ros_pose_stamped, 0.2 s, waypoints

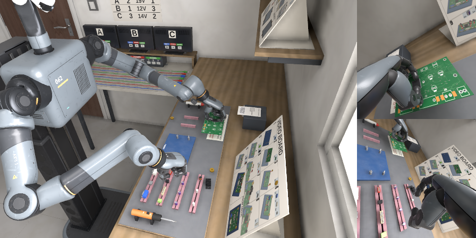R 540 -138 945, 0 0 -100, 72 70 0, 16, tips 17 24 108, 26 69 109, 6 44 75, -13 41 67. L 628 292 872, 2 -7 -100, -98 -18 0, 7, tips 18 -30 108, 25 -62 109, 6 -44 67, -13 -41 59. Base. Camera 752 -691 1653, -24 75 -61, 96 26 -6
right_pose: {position: {x: 0.5402, y: -0.1378, z: 0.9450}, orientation: {x: -0.389, y: -0.921, z: 0.000, w: 0.003}}
right_gripper: {position: 0.0157}
right_thumb: {thumb_x: 0.0175, thumb_y: 0.0240, thumb_z: 0.1080}
right_index: {index_x: 0.0259, index_y: 0.0686, index_z: 0.1091}
right_middle: {middle_x: 0.0056, middle_y: 0.0437, middle_z: 0.0750}
right_ring: {ring_x: -0.0131, ring_y: 0.0406, ring_z: 0.0667}
left_pose: {position: {x: 0.6280, y: 0.2920, z: 0.8715}, orientation: {x: 0.768, y: -0.639, z: 0.030, w: 0.022}}
left_gripper: {position: 0.0066}
left_thumb: {thumb_x: 0.0176, thumb_y: -0.0301, thumb_z: 0.1076}
left_index: {index_x: 0.0253, index_y: -0.0622, index_z: 0.1092}
left_middle: {middle_x: 0.0056, middle_y: -0.0443, middle_z: 0.0672}
left_ring: {ring_x: -0.0134, ring_y: -0.0411, ring_z: 0.0588}
base: {forward: 0.0000, left: 0.0000, turn_left: 0.000}

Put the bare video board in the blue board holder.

right_pose: {position: {x: 0.5399, y: -0.1378, z: 0.9449}, orientation: {x: -0.389, y: -0.921, z: 0.000, w: 0.002}}
right_gripper: {position: 0.0161}
right_thumb: {thumb_x: 0.0174, thumb_y: 0.0239, thumb_z: 0.1080}
right_index: {index_x: 0.0265, index_y: 0.0686, index_z: 0.1089}
right_middle: {middle_x: 0.0056, middle_y: 0.0436, middle_z: 0.0751}
right_ring: {ring_x: -0.0132, ring_y: 0.0407, ring_z: 0.0667}
left_pose: {position: {x: 0.5969, y: 0.2573, z: 0.8844}, orientation: {x: 0.768, y: -0.639, z: 0.029, w: 0.024}}
left_gripper: {position: 0.0000}
left_thumb: {thumb_x: 0.0186, thumb_y: -0.0381, thumb_z: 0.1046}
left_index: {index_x: 0.0254, index_y: -0.0546, index_z: 0.1057}
left_middle: {middle_x: 0.0056, middle_y: -0.0443, middle_z: 0.0642}
left_ring: {ring_x: -0.0133, ring_y: -0.0418, ring_z: 0.0576}
